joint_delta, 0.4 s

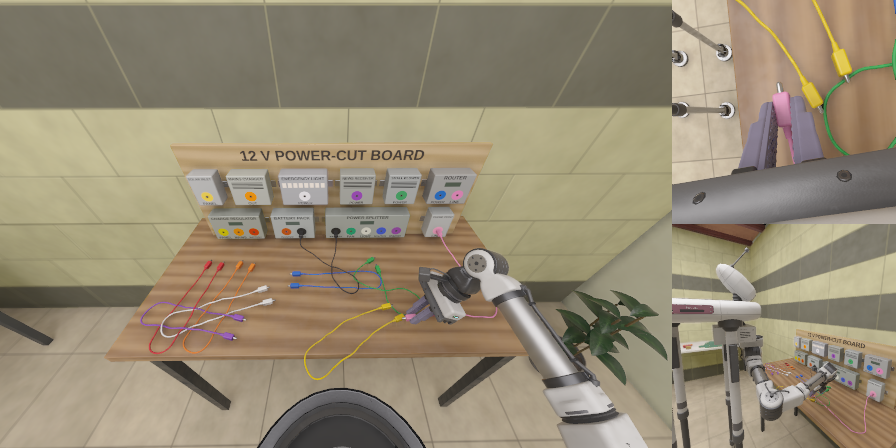R joints 99 73 -87 115 105 -96 -81, 558 -184 874, -8 49 -87, 99 16 0, 13. Torso joints 641. Base. Camera 254 5 1441, 76 4 -65, 6 -100 0

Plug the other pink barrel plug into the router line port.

R490540572464548531638487 B500500500
